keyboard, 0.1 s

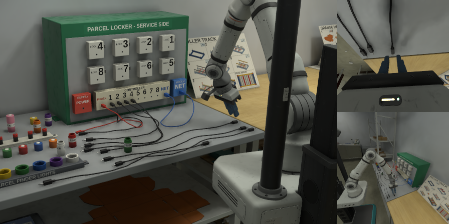R 272 568 1653, 39 88 26, -55 0 84, 21. Base. Camera 618, 1 33 95, 100 -2 0

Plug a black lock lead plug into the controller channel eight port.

> d1 f8 w1
